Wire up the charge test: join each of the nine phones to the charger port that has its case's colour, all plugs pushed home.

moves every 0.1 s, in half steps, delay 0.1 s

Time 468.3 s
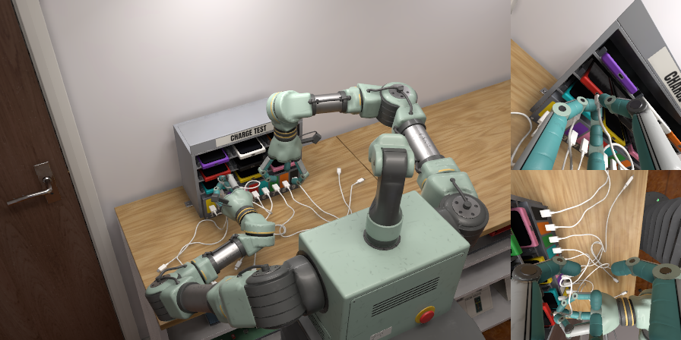C541 R511762544500600499480499402048t500468632i528516633m473516632e581706547 L465774553455506589517403515002t500513646i501495642m493497646e439774455

L486498524
L484498530
L481498536
L481498532
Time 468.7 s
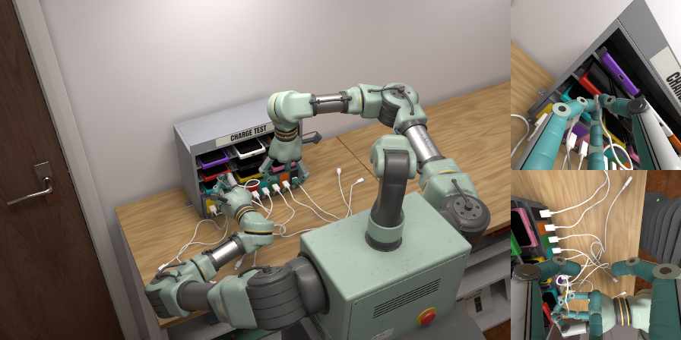C541 R511762543500600500480500402048t500468632i528516633m473516632e581706547 L465774554455506589517403515002t500512645i501494642m492496646e438772456

hold
L487498518502500500500t500467475
L490498513504498503500
L495500507506498503500
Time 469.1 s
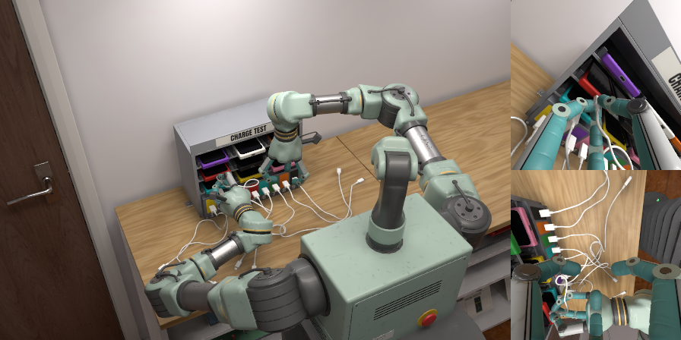C541 R511762543500600500480500402048t500468632i528516633m473516632e581707546 L464774555456505590517403514002t500511644i500494642m492496646e438772456

L497500504508498503500
L497500504
hold
hold
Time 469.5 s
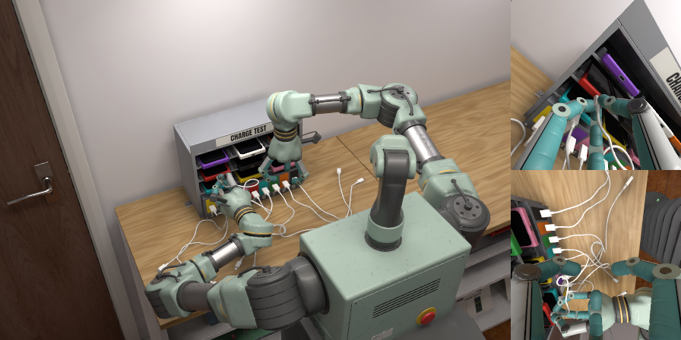C541 R511762544500600499480499402048t500468632i528516633m473516632e581707547 L464774555456501590519402511002t500511644i501494642m492496646e438773455

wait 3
L497498504t500481489i482514484m524514481
Lt500499500i499500500m501500500
L500498500t500501500i501499500m499500500
L503498494t500502500i502499500m499499500
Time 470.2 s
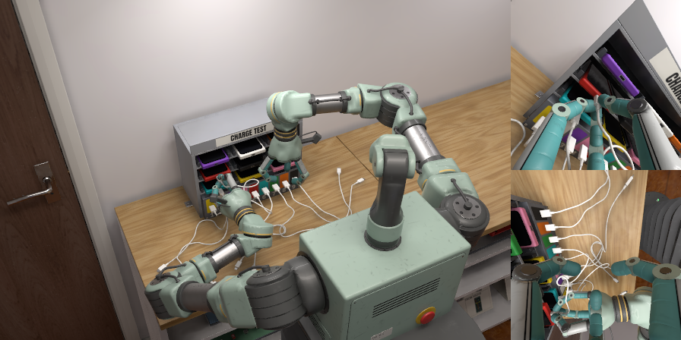C541 R511762544500600499480499402048t500468632i528516633m473516632e581706547 L464774555456501590519402510004t500512645i501493642m491496647e438773455

L511498479t500503499i503499500m499499499
L520498462499500496500t500508500i511496502m492495499
L531498438494498487500t500520500i520492503m485490499
R503498494 L539496423489498476500t500526501i527489503m478487500
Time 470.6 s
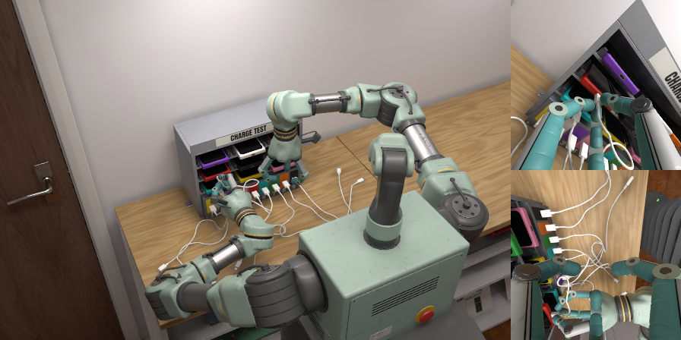C541 R510763544500600499480499402048t500468632i528516633m473516632e581706547 L465774553455501589518402511011t500517645i504491643m488494646e439774454

R498504488500494500500 L541498411485500465500t500528501i530487502m475485500e517540466
R491516478500484500500 L533500408482504457500t500527501i529486501m474485500e508534459
R478536456500466500500 L509502406483514461500t500525501i527487501m476486500e465502432
R465554436500450500500 L483504407488526468500t500515500
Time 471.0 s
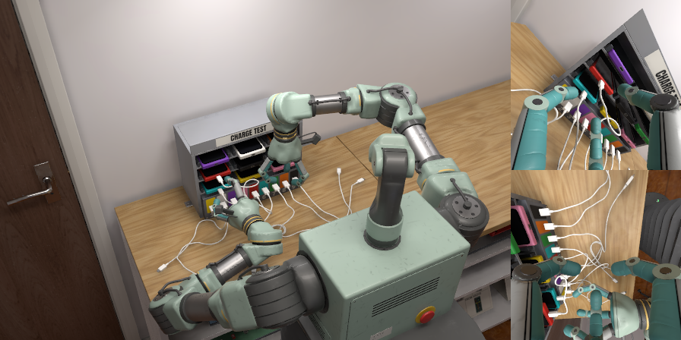C541 R510763543500600499483499401048t500468632i528516633m473516632e580707547 L471775540457515589502402518074t500549647i536478647m462478647e441781448

R457564421502438500500 L453504406499538482500t500506500
R452570412500432500500 L433504405506548489500i504498499e359358326
R454570415500432500500 L427504405513550496500e375336316
R457568419500436500500 L431504403516548498500
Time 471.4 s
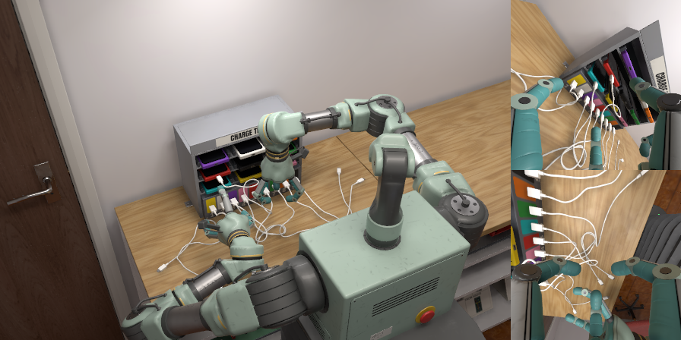C541 R504773532500600500513500401048t500468632i528516633m472516632e573716546 L466776526475523594492403522109t500563647i554469647m446469647e426771429

R462562426500440502500 L439504406520544503500
R466558430500442502500 L450506412520540503500
R467556433500446502500 L461508420520538505500
R467554435500448500500 L466508426518534505500
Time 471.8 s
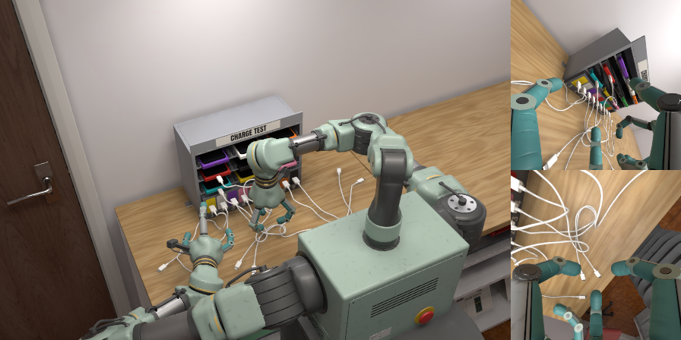C541 R497783520500600500545499411048t500468632i528516633m472516632e564727542 L456776512498512599496401512110t500563647i554469646m446469647e414750402

R465558432500446500500 L473508435516530504500
R462562428502440500500e446578456 L480506445514524504500
R465558432502444502500 L491504462510518503500
R474546444500456502500 L499500478
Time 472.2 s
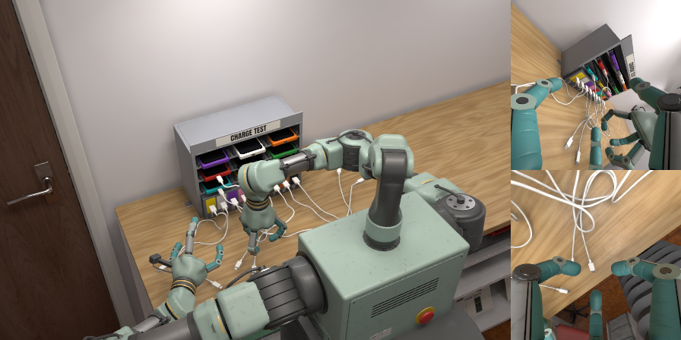C541 R491793510501600500570499428048t500468632i528516633m472516632e556737537 L451778501514503599499400503110t500563647i554469646m446469647e414741389

R485526464500472502500
R493512481
hold
R501500496500498500500
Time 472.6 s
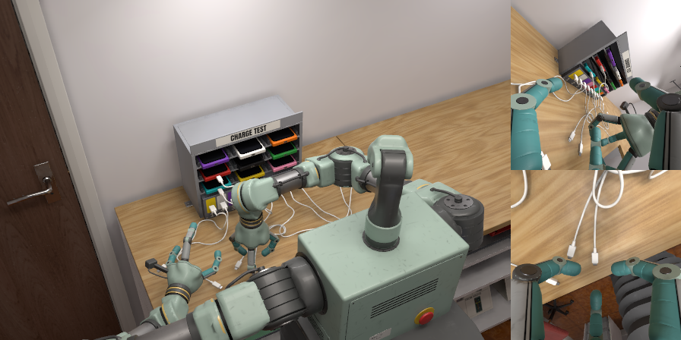C541 R487799502500600500583500444048t500468632i528516633m472516632e551744532 L450778499518501598500400501110t500563647i554469646m446469647e415739387

R502498498
hold
hold
hold
hold
